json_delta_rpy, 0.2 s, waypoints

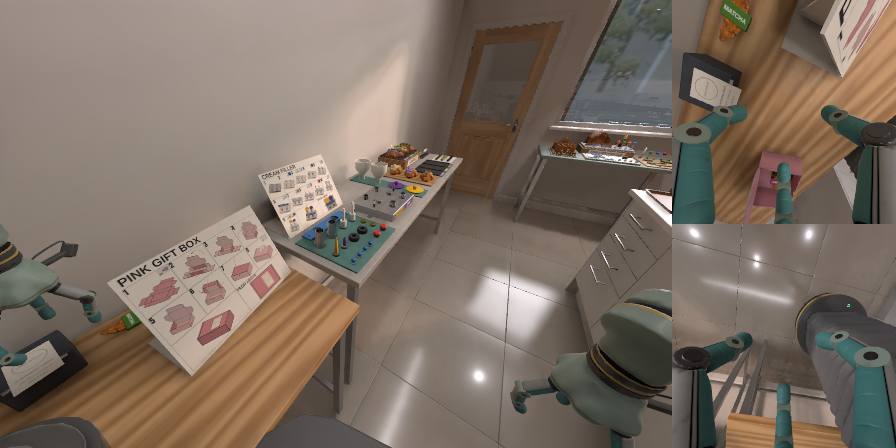R 379 -247 962, 0 0 -100, -87 50 0, 80, tips 0 -48 146, 42 24 146, -42 24 146. L 144 622 1044, -2 2 -100, 76 -65 -3, 94, tips 0 55 147, 47 -27 147, -47 -28 147. Base. Camera 106 35 1430, 79 32 -52, 38 -93 0

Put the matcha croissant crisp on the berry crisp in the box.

{"right": {"position": {"x": 0.3, "y": -0.6, "z": -0.2}, "rotation": {"roll": 0.1, "pitch": 0.0, "yaw": 0.1}, "grip": 0.57, "thumb": {"thumb_x": 0.0, "thumb_y": 0.7, "thumb_z": 0.0}, "index": {"index_x": -0.1, "index_y": -0.7, "index_z": 0.0}, "middle": {"middle_x": 0.6, "middle_y": -1.2, "middle_z": 0.0}}, "left": {"position": {"x": -1.4, "y": 48.6, "z": -11.2}, "rotation": {"roll": 0.6, "pitch": 0.4, "yaw": -12.3}, "thumb": {"thumb_x": 0.0, "thumb_y": 0.6, "thumb_z": 0.0}, "index": {"index_x": 0.3, "index_y": -0.3, "index_z": 0.0}, "middle": {"middle_x": 0.1, "middle_y": -0.3, "middle_z": -0.1}}}
